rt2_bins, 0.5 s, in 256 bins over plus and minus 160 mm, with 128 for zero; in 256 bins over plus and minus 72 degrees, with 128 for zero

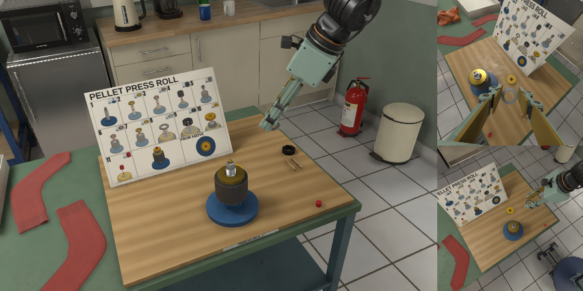R 783 202 246, 33 33 -88, 72 -70 1, 46. Camera 84 617 719, 77 -28 -57, -38 -92 -5

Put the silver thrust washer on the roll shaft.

0 98 212 128 128 128 141 202
